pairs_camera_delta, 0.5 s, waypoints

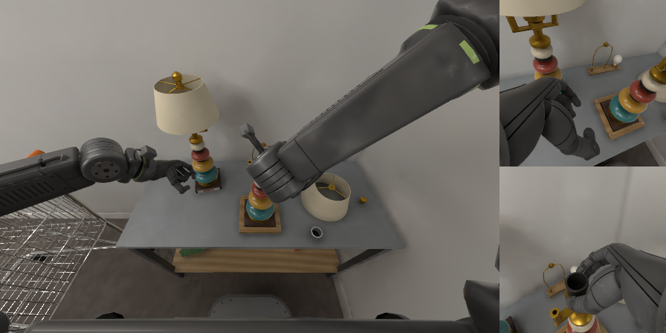R 44 -29 442, -39 9 92, 82 -42 39, 36, tips 13 15 105, 20 63 106, 6 63 106, -8 35 50, -18 33 45. L -161 50 472, 64 67 37, -3 50 -87, 23, tips 13 -15 91, 14 -64 91, 5 -37 63, -8 -33 55, -18 -33 50. Base. Head 0 48. Camera 657, 0 -67 -74

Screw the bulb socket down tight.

R: position x=-1 y=-2 z=-1 rotation rx=-13.1 ry=+7.3 rz=-6.5 grip=+1 thumb thumb_x=+0 thumb_y=+0 thumb_z=+0 index index_x=+0 index_y=+0 index_z=+0 middle middle_x=+0 middle_y=+0 middle_z=+0 ring ring_x=+0 ring_y=-1 ring_z=+4 little little_x=+0 little_y=+0 little_z=+4 | L: position x=+0 y=+0 z=+0 grip=+1 thumb thumb_x=+0 thumb_y=+0 thumb_z=+0 middle middle_x=+0 middle_y=+0 middle_z=+0 ring ring_x=+0 ring_y=+0 ring_z=+0 little little_x=+0 little_y=+0 little_z=+0 | base forward=+0 left=+0 turn_left=+0.0
